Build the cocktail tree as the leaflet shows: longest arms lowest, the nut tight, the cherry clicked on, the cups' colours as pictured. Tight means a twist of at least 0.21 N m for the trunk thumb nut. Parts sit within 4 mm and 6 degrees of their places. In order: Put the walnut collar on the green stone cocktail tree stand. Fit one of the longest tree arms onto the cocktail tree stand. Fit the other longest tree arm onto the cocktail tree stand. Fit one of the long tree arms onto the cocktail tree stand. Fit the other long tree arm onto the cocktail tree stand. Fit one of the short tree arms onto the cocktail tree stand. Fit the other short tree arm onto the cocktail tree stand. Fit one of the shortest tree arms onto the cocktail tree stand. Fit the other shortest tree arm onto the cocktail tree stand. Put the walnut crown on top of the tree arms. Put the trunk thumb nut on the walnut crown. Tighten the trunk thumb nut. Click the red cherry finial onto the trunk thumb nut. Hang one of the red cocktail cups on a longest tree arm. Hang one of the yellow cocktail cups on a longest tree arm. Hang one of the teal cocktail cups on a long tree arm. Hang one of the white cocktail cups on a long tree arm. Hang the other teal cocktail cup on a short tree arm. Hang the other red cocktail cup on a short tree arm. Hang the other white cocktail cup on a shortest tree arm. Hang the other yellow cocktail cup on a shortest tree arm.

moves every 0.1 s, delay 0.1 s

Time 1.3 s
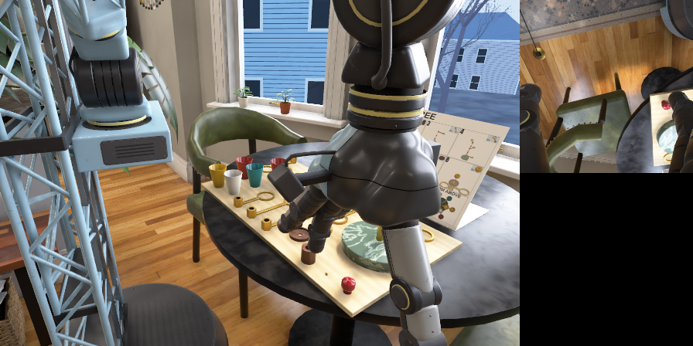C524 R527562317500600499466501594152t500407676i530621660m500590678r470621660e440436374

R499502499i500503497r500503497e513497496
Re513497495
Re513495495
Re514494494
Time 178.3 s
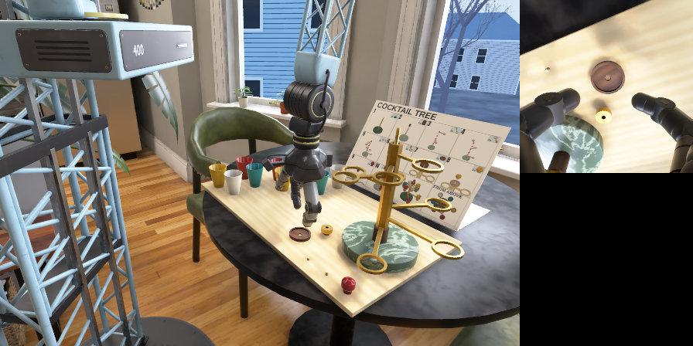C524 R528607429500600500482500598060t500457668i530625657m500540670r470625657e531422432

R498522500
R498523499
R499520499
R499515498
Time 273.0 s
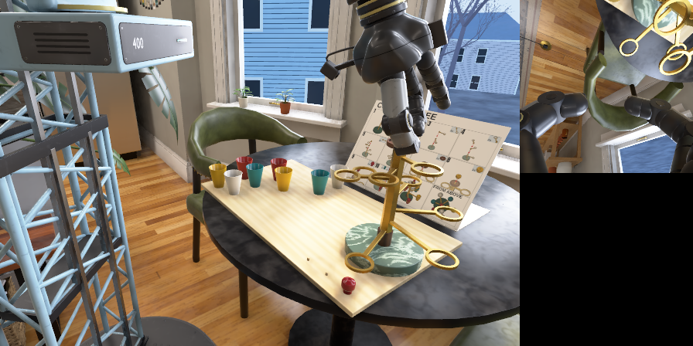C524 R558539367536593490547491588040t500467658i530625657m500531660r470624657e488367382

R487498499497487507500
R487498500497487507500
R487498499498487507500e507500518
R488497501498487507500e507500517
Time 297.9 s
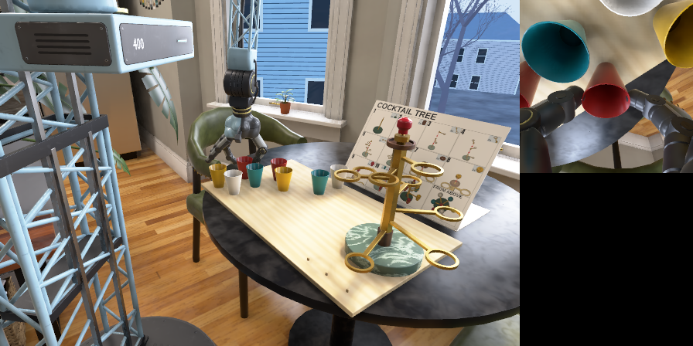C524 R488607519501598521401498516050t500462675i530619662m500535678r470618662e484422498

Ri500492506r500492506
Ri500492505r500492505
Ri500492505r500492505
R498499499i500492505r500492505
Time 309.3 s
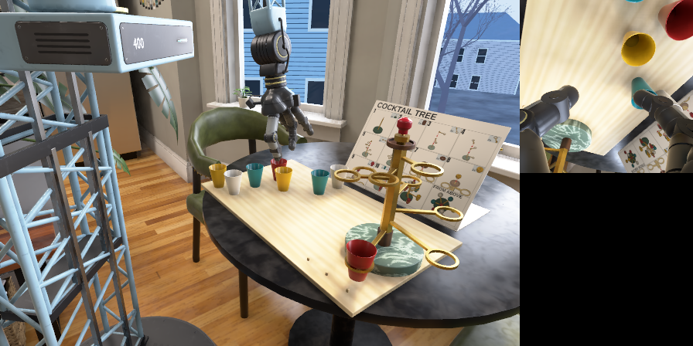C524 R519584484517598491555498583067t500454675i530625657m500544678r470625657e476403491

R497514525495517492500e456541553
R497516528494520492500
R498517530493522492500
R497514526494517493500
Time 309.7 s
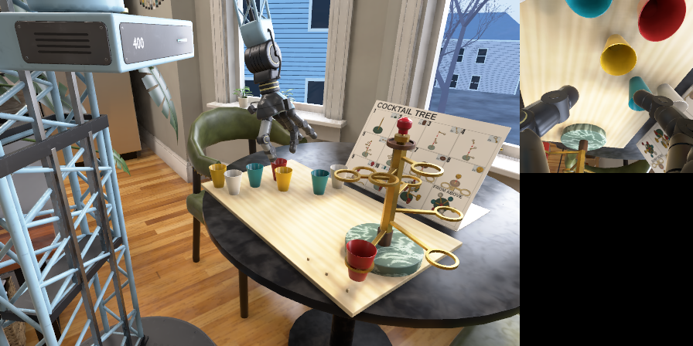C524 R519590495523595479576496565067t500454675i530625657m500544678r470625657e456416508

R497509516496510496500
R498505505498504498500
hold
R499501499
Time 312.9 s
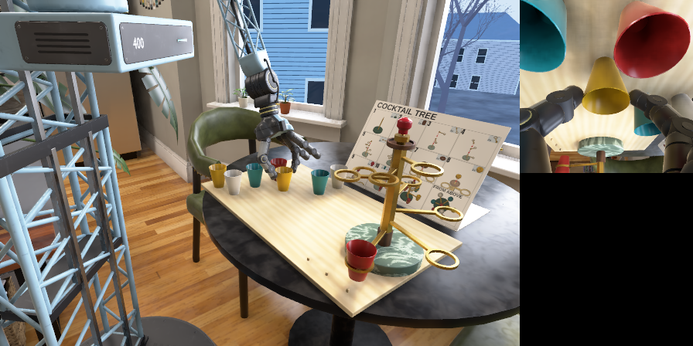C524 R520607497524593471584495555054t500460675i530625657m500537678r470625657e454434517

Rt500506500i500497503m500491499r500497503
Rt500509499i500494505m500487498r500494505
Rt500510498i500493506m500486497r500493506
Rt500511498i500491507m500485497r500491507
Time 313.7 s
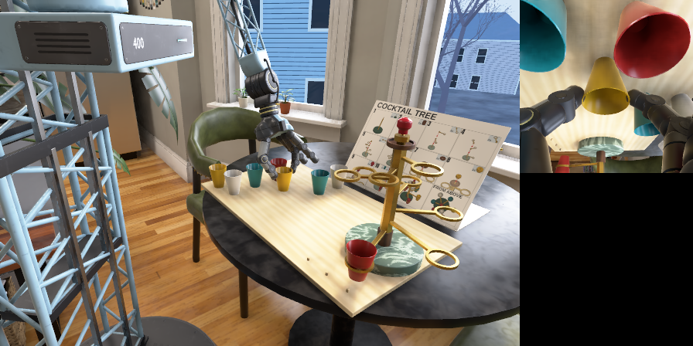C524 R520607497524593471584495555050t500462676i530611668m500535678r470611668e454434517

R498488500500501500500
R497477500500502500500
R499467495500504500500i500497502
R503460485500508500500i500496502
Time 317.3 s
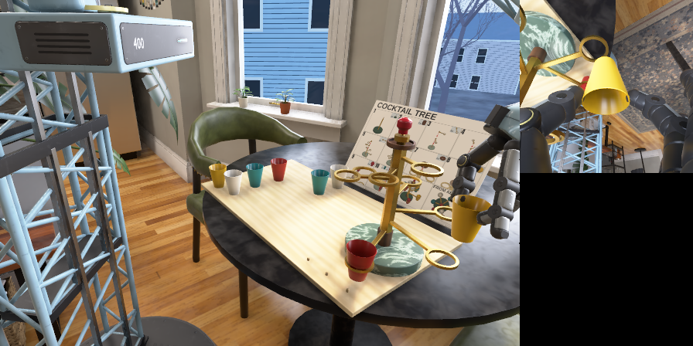C524 R592571374462592495501495400050t500462676i530595677m500535678r470603674e539438428

R494516507500500499500
R497506502
hold
hold
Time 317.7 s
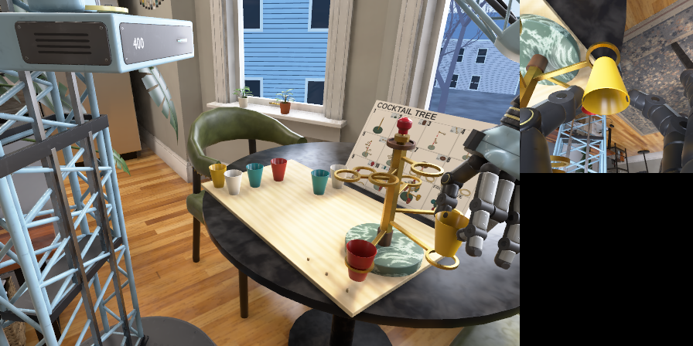C524 R589580378462593496500495400050t500462676i530595677m500535678r470603674e540442430

hold
R499503500
R499507500
R499512500
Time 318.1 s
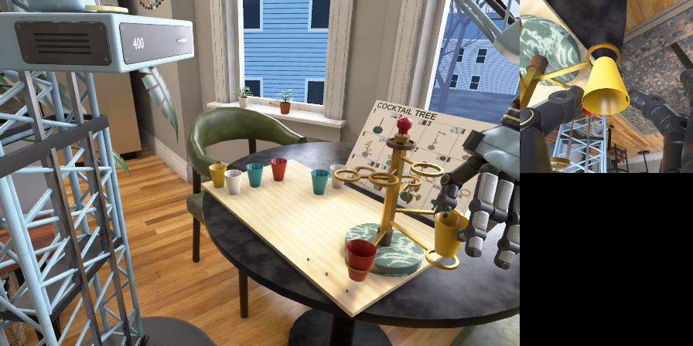C524 R589580378463593496500495400050t500462676i530595677m500535678r470603674e540442430

R499516500
R498520500
R498521499
R498519499
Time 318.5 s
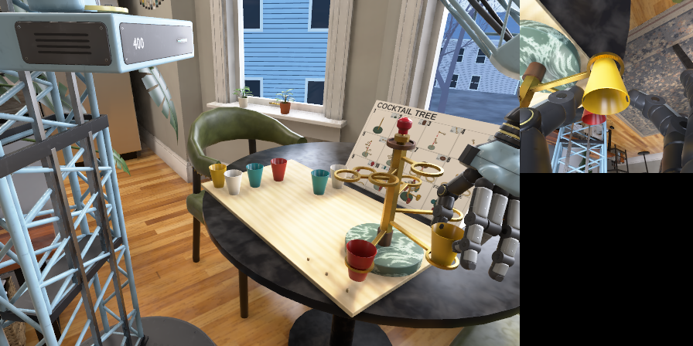C524 R589587378462593496500495400050t500462676i530595677m500535678r470603674e541446430

R499515499
R499509499
R499505499
R499503499
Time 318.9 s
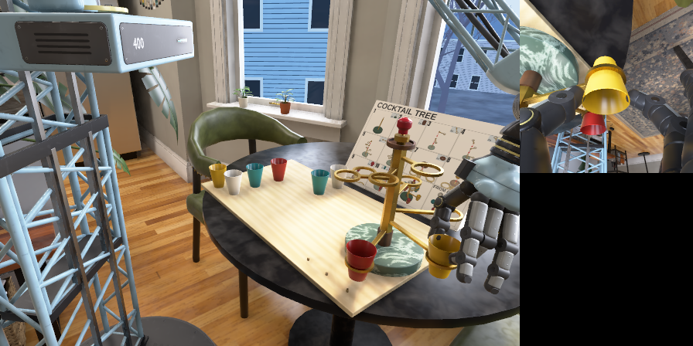C524 R589593378462593495500495400050t500462676i530595677m500535678r470603674e542451429

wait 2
Rt500508499m500488498r500504497
Rt500503499m500496499r500502499
Rt500499500m500501500r500501500
hold
Rt500499500
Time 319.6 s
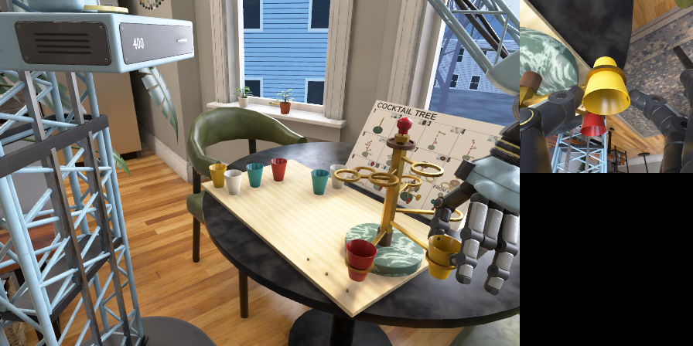C524 R589593378463593496500495400052t500461676i530595677m500537678r470603674e542451429

Rt500499500m500501500r500499500
Rt500496500i500505497m500503500r500504498
Rt500492500i500513493m500507500r500510493
Rt500493500i500517491r500515490
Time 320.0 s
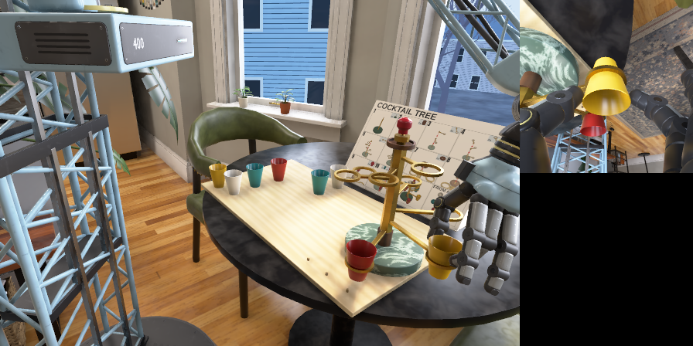C524 R589593378463593496500495400059t500458676i530599674m500540678r470606671e542451429

Rt500496500i500516490r500515488
Ri500514490r500512491
Ri500510492
Ri500510492r500508493
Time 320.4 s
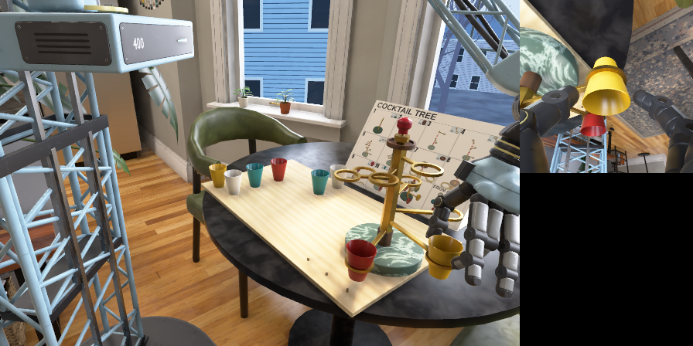C524 R589593378463593496500495400066t500454676i530618662m500544678r470619662e542451429

Rr500505496
Rr500504496
hold
Ri500501499
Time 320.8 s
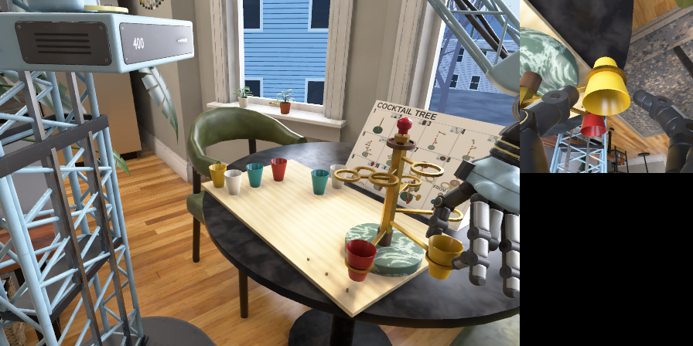C524 R589593378463593496500495400066t500454676i530624658m500544678r470624658e542451429

R499499499
R499496499
R499490499
R501478501e497500515
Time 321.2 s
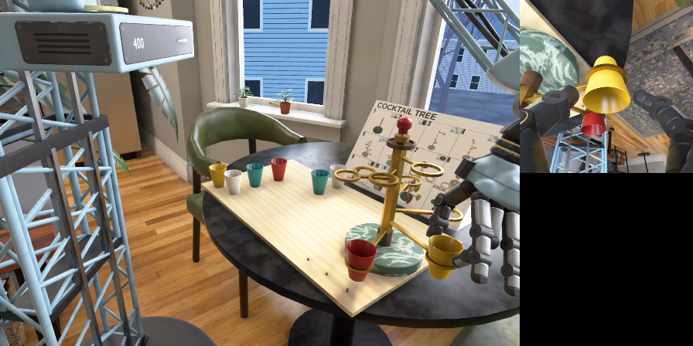C524 R589592378463593496500495400066t500454676i530625657m500544678r470625657e542451429

R504466504e495493518
R511458510501499499500e493488520
R515455515501499498500e493488521
R514454521500498498500
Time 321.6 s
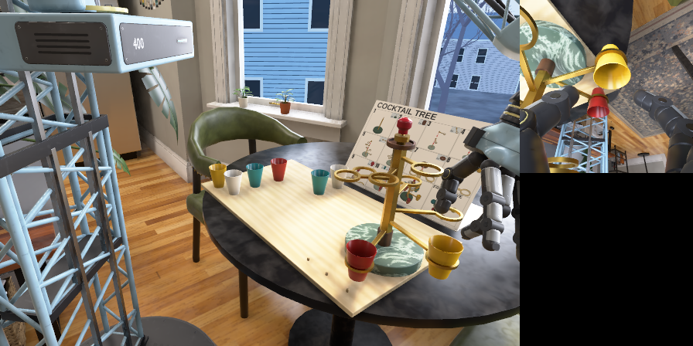C524 R593577382464593496501496400066t500454676i530625657m500544678r470625657e539442432

R508454526500497498500
R498455530501496497500
R489456532501496496500
R484458534501497496500
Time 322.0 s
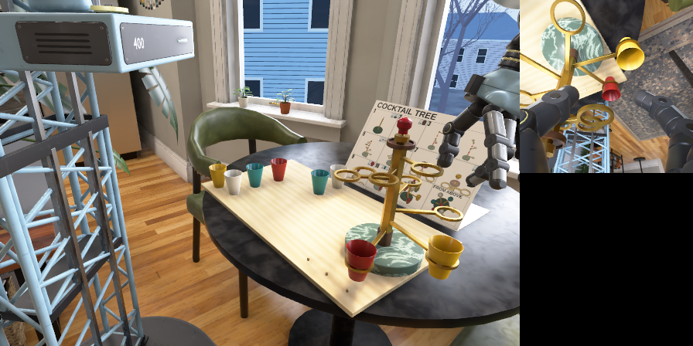C524 R594557394469595495505496400067t500454676i530625657m500544678r470625657e532426440

R483460537501498496500e473476538
R482462539501499496500
R481465541501499496500
R480469543501499496500
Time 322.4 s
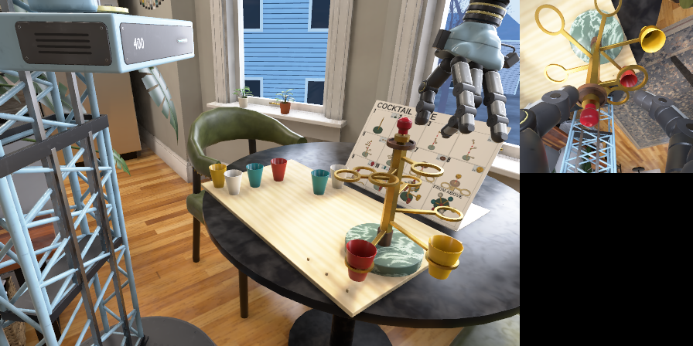C524 R586540411476597495507497400067t500454676i530625657m500544678r470625657e517407451

R479475545501499496500
R479483548501500496500e472495538
R478492550501500496500
R478502549501500496500
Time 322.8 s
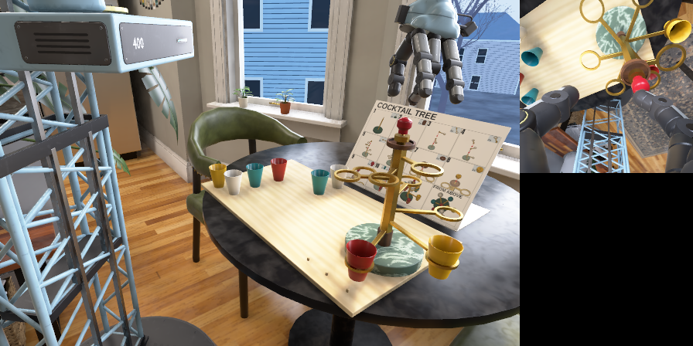C524 R577531431482598497508498400067t500454676i530625657m500544678r470625657e500392460

R479510547501501496500
R480521544501501496500
R481530541501500496500
R482537539501500496500e500534538
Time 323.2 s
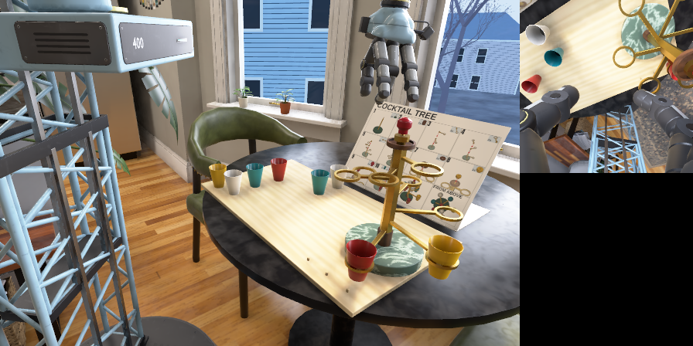C524 R567537451488599498507499400067t500454676i530625657m500544678r470625657e488389468

R483540538501501496500
R484542535501501496500
R485544532501500496500
R486547529
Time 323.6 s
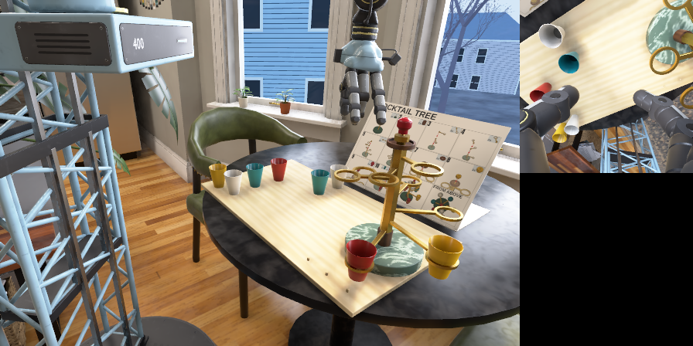C524 R560555467493600498506499400067t500454676i530625657m500544678r470625657e485395477

R487549528501500497500e510549534
R488549527501500497500e509551534
R487549527501500497500e508552532
R488547525502500496500e507552530
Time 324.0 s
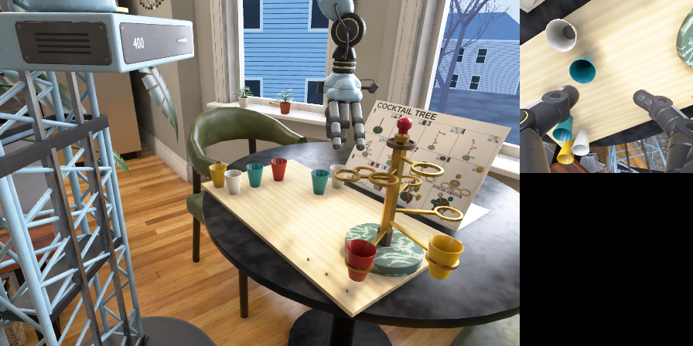C524 R554575480496600498507499400067t500454676i530625657m500544678r470625657e488406486

R489544523e505550528
R491533517501500497500
R494522510
R496510504
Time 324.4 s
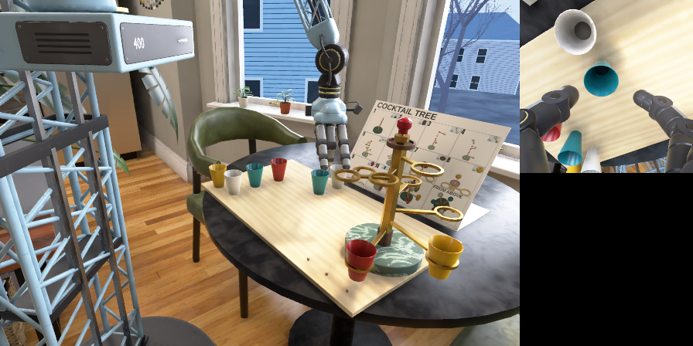C524 R550592489500600499507499400067t500454676i530625657m500544678r470625657e490419492

hold
hold
hold
R499506499
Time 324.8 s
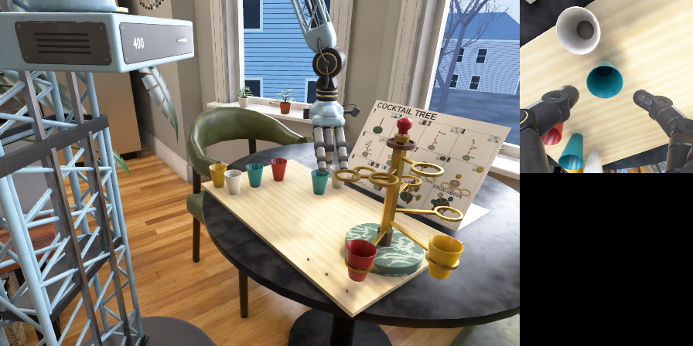C524 R549593490500600499506499400067t500454676i530625657m500544678r470625657e491419492

R499512499
R499519499
R499523499
R497524499
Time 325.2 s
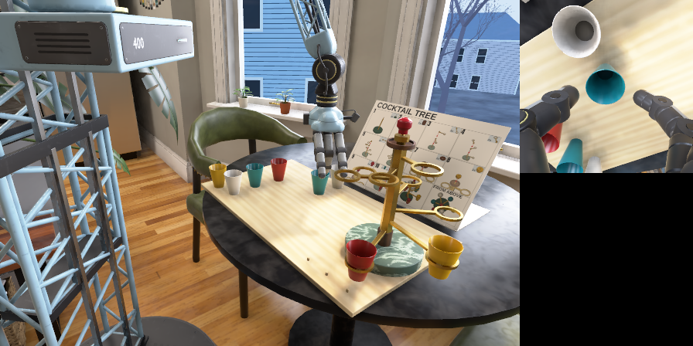C524 R549600490500600499506499400067t500454676i530625657m500544678r470625657e494425492

R498521499
R499515499
R499509499
R498505498
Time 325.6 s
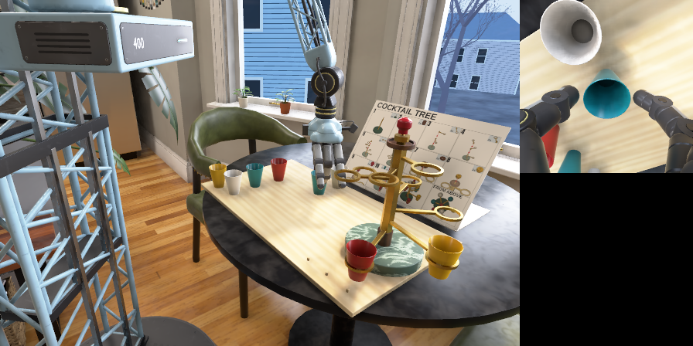C524 R549606491500600499506499400067t500454676i530625657m500544678r470625657e497430492

hold
hold
Rt500502500m500498500
Rt500505500m500495500
Rt500509500m500492500
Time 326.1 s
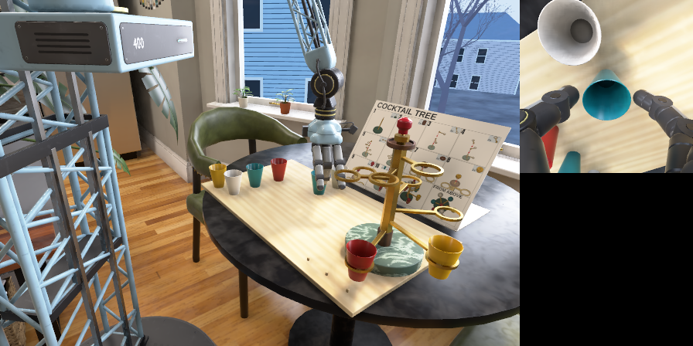C524 R549607491500600499506499400065t500455676i530625657m500543678r470625657e497430492

Rt500506500m500494500
Ri500498501m500495499r500498502
Ri500500499m500499500r500500501
Rt500504500i500501499
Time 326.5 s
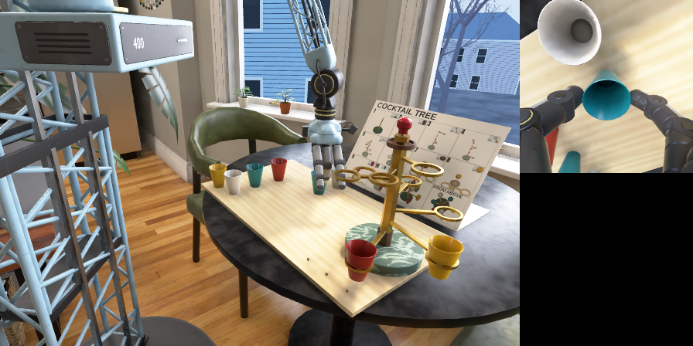C524 R549607491500600499506499400053t500461676i530623658m500537678r470624657e497430492

Rt500503500i500501500m500496500r500499500
Rt500506499i500497503m500490498r500496503
Rt500509498i500493506m500484496r500493506
Ri500493506r500493506
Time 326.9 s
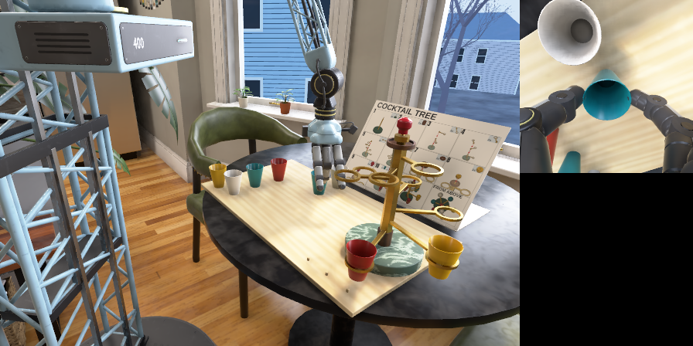C524 R549607491500600499507499400051t500462676i530624657m500536678r470620661e497430492

Rt500510498i500492506m500485497r500494505
Ri500492506r500494504
Ri500492506
Ri500492505r500498502
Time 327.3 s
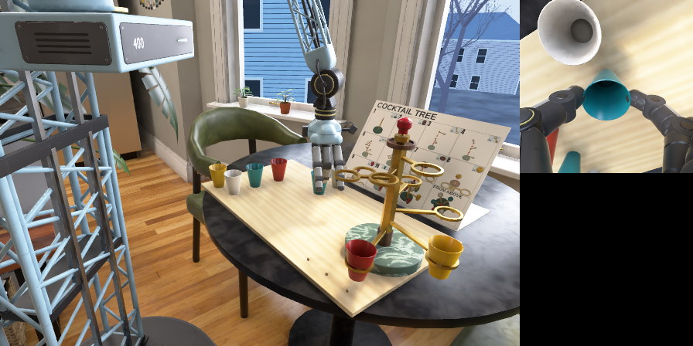C524 R549607491500600499507499400049t500463676i530614666m500535678r470609670e497430492

R499498498i500492505
R499493498i500492505
R500482496i500492505r500499500e485511518
R503472493i500492504r500497502e483503516
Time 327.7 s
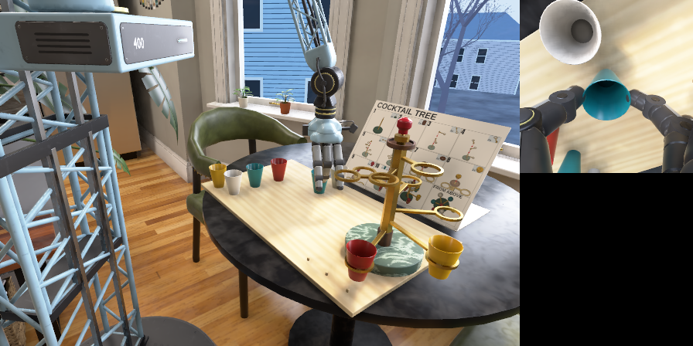C524 R549605490500600499507499400049t500463676i530605671m500535678r470608670e497428492

R510463486502500500500i500495502r500495503e486498511
R516459478501499500500e491496506
R522459471i500496501e496497502
R525461467e501501500
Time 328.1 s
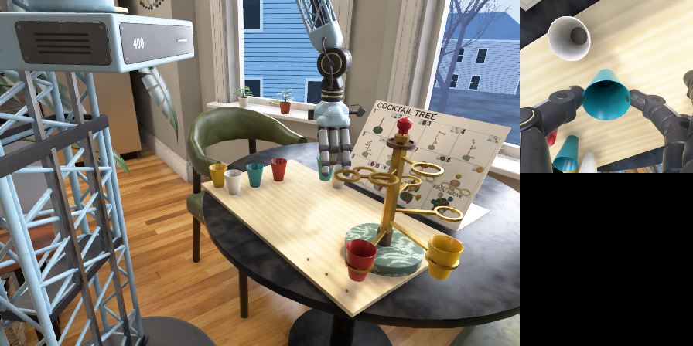C524 R555588484501600500508500400049t500463676i530598675m500535678r470603673e493414487

R529465466e505506499
R532467465e509511499
R534473462e514516498
R535478461501499500500e519520496
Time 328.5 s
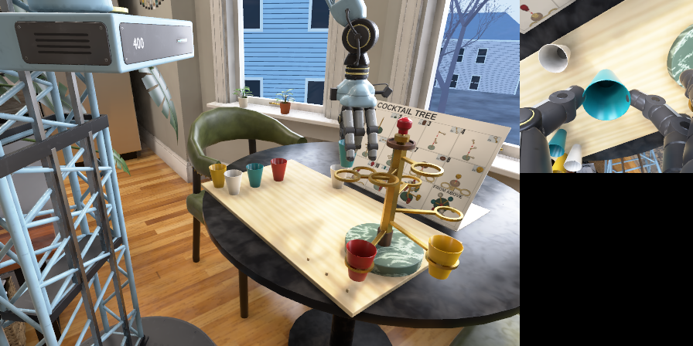C524 R566574472500600500508500400049t500463676i530594676m500535678r470603673e495409481

R536484458501498500500r500498501e524524493
R535488455500497500500
R533492453500497500500
R531494451500497500500
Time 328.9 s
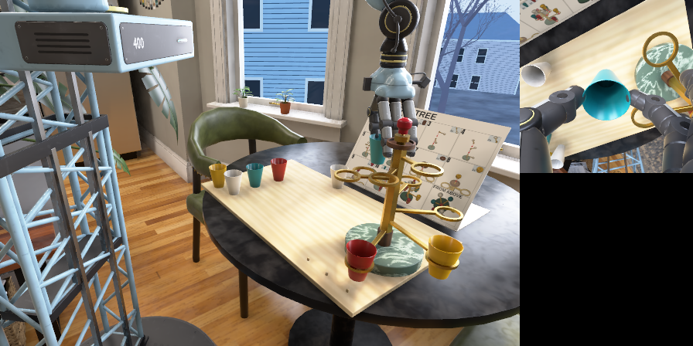C524 R583566456500600500511500401049t500463676i530594676m500535678r470602674e504408472

R528498448500498499500
R524502447501498499500
R520507446501498499500e529534484
R517511445500498499500
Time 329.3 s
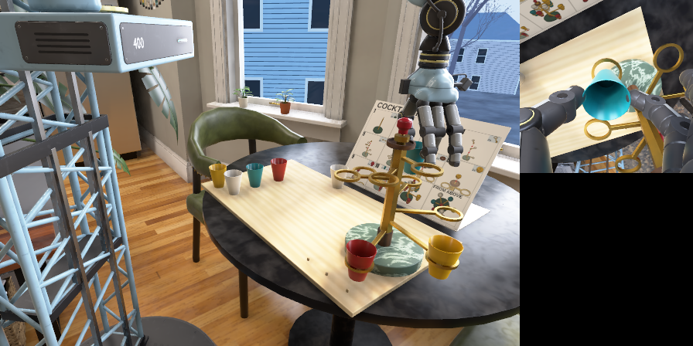C524 R597565432500600500515500401049t500463676i530594676m500535678r470601674e518413456

R513515448500498499500
R511516453
R507513464500499500500
R504509477
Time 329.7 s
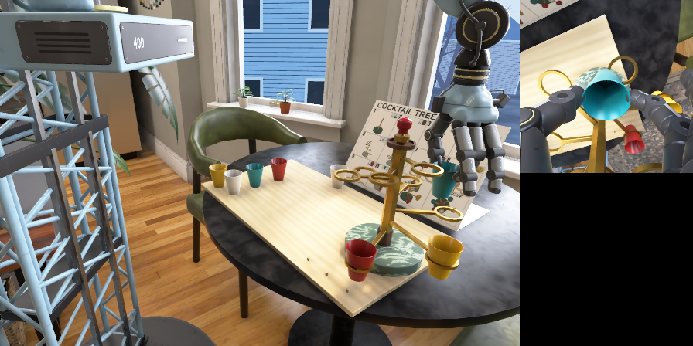C524 R604572412500600500517500401049t500463676i530594676m500535678r470601674e528420443

R501504489
R499501495500500499500
hold
R499500498
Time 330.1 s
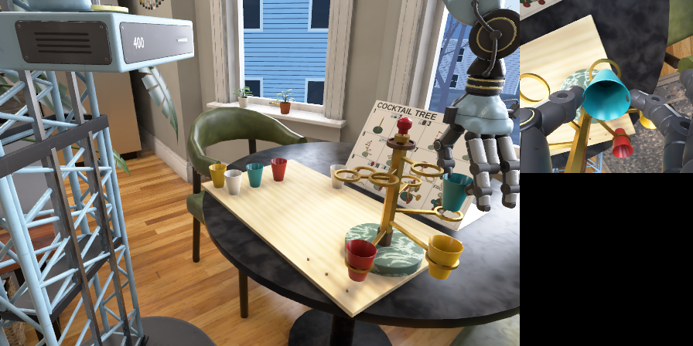C524 R606573408500600500518500402049t500463676i530594676m500535678r470601674e529421441

R499501499
R499503499
R499506500
R499511500
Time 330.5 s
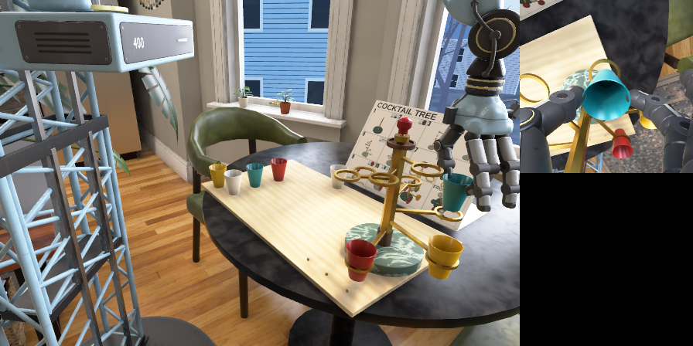C524 R606574408500600500518500402049t500463676i530594676m500535678r470601674e529421442

R499516500
R498520500
R498521500e508535517
R498519499
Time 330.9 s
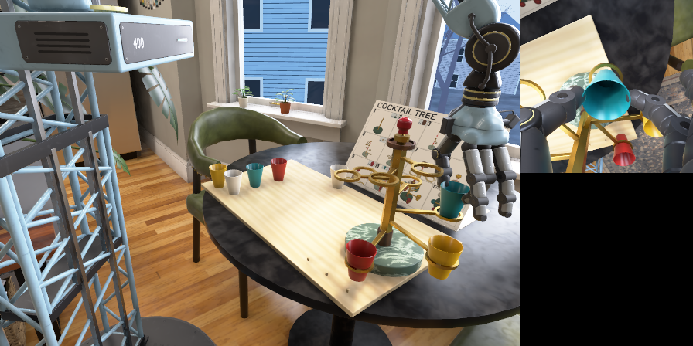C524 R606580409500600500518500402049t500463676i530594676m500535678r470601674e531425441

R499514498
R499509498
R499505498
hold
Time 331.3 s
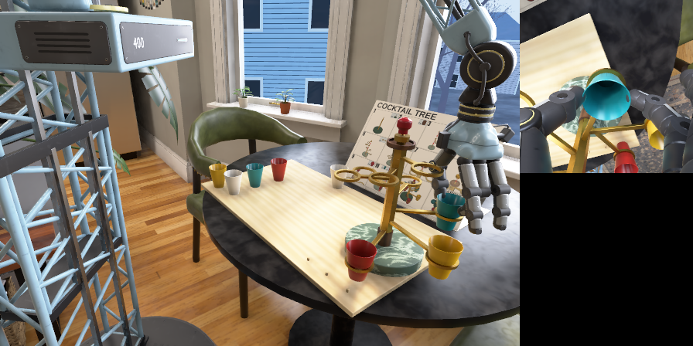C524 R606586409500600500518500402049t500463676i530594676m500535678r470601674e533430441

hold
R498502498t500507499m500489498r500499500
Rt500502499m500496499
Rt500499500m500501500r500501500
Rr500501500
Rt500499500m500501500
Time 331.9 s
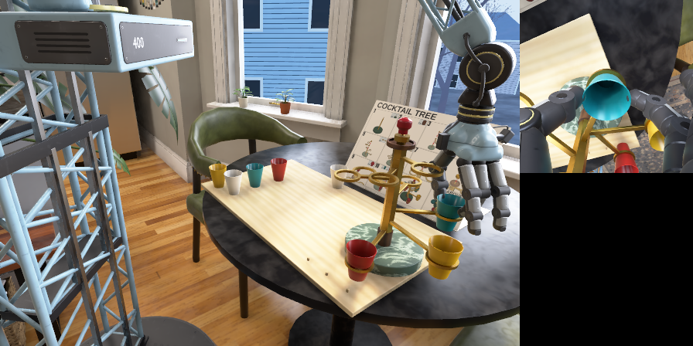C524 R606587409500600500518500402051t500462676i530594676m500536678r470602674e533430441

Rt500499500
Rt500496500i500504498m500503500r500503498
Rt500493500i500512494m500507500r500510494
Rt500493500i500516491r500513492
Ri500521488r500512492
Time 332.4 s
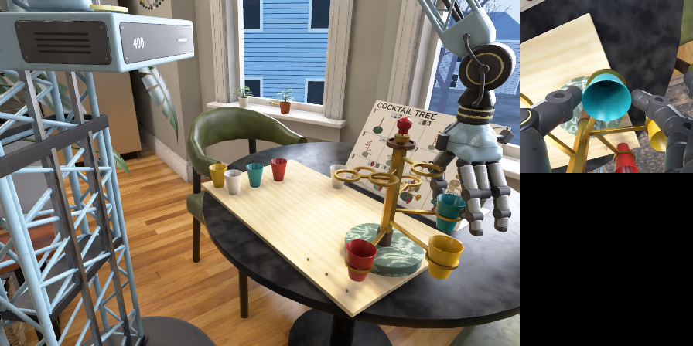C524 R606587409500600500518500402062t500456676i530604671m500542678r470610669e533430441

Ri500515491
Ri500511492r500505496
Ri500507494r500505496
Ri500506495r500505496
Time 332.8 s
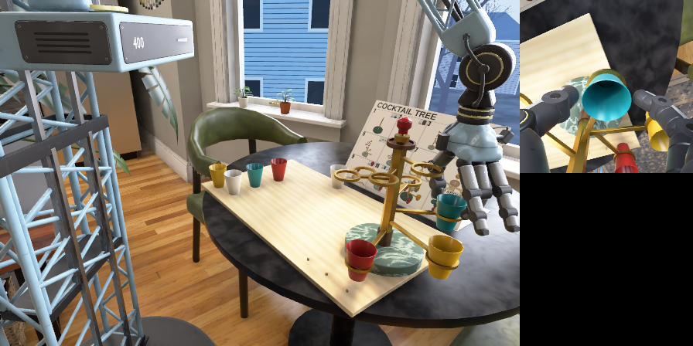C524 R606587409500600500518500402066t500454676i530620661m500544678r470617664e533430441

Rr500505496
Rr500505495
Rr500505496
R499500498r500504496
R499496498
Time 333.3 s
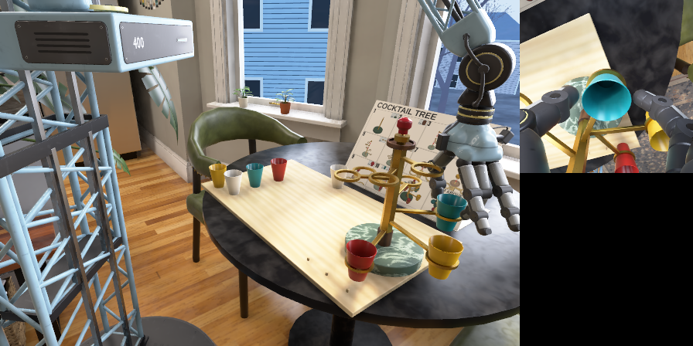C524 R606587409500600500518500402066t500454676i530625657m500544678r470621661e533430441

R499490499r500505496
R497481503
R495476509
R490479523r500501499
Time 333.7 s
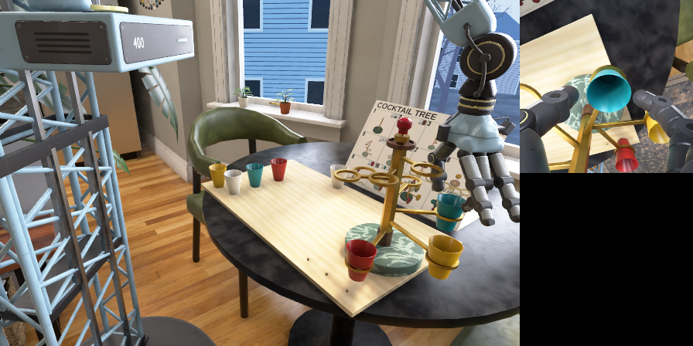C524 R605581410500600500518500402066t500454676i530624657m500544678r470624657e531427442

R485487536e485506544
R481495546500499500500e484510549
R480501551e483513550
R479503553e483516550
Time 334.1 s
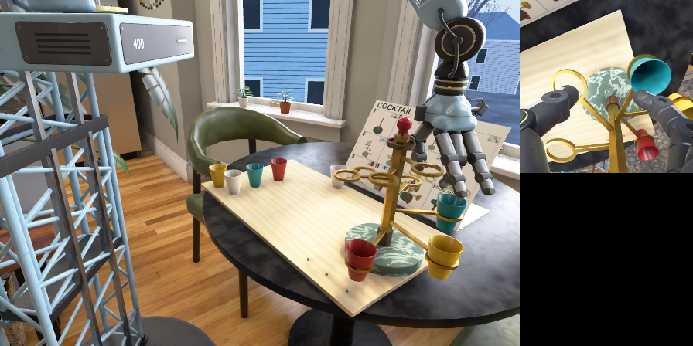C524 R598576427501600500519500402066t500454676i530624657m500544678r470625657e524420451

R478503553501499501500e482518549
R479502553
R479503553500499500500
R480503553
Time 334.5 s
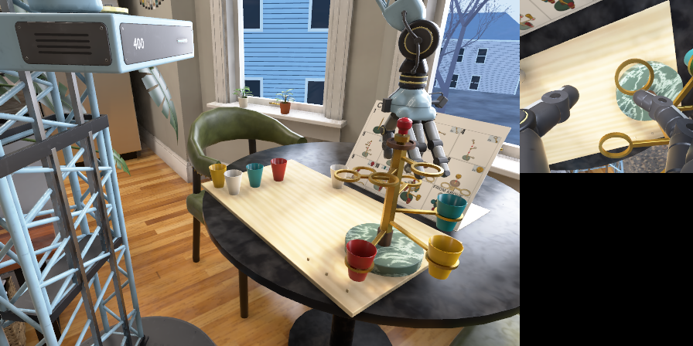C524 R587577452500600500520500402067t500454676i530624657m500544678r470625657e512417469

R479505553
R480508552501499500500e480528545
R480512551501498500500e481534545
R480517550
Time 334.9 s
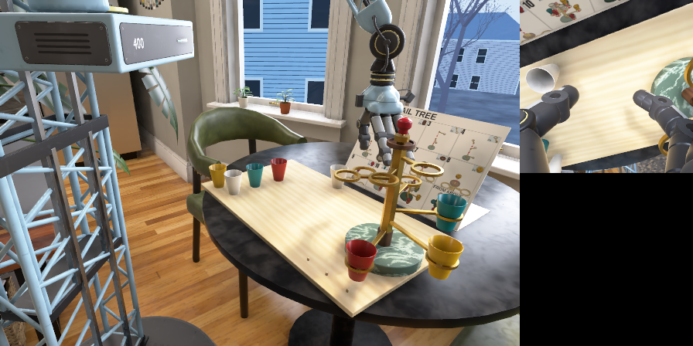C524 R579580472500600500521500402067t500454676i530624657m500544678r470625657e504417478

R481522549501499500500
R482524546501499500500
R484523541
R487518530501499499500
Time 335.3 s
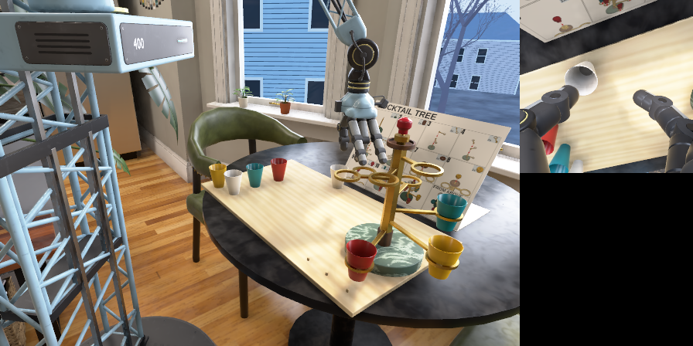C524 R569590495499600500522500403067t500454676i530624657m500544678r470625657e495426492

R492512519
R496505508
hold
hold
